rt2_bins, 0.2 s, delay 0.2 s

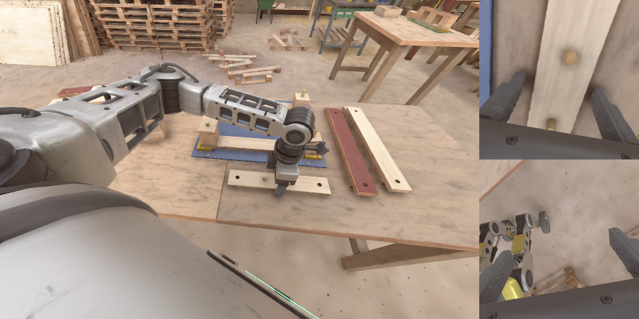R 263 -385 312, 0 0 -100, 0 -100 0, 110. L 380 54 15, 0 0 -100, -92 -38 1, 76. Base. Head 29 52. Camera 106 36 433, 54 30 -78, 48 -88 0

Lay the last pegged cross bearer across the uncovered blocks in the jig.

0 128 128 128 128 128 128 0 128 128 128 129 126 128 152 128 128 128 128 128
